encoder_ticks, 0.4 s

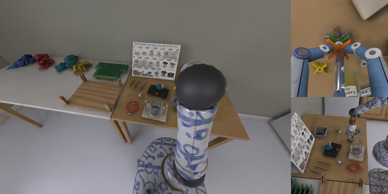R joints -41 19 -52 119 18 50 -34, 438 -32 48, 1 -3 -100, 97 23 0, 19, tips 0 -20 145, 15 8 145, -13 8 145. Torso joints 405. Base. Camera 16 160 624, 63 7 -77, 11 -99 0
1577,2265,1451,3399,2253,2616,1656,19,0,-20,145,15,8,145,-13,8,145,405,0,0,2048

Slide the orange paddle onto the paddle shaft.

1578,2266,1452,3400,2255,2614,1654,20,0,-21,145,16,9,145,-14,8,145,405,0,0,2048
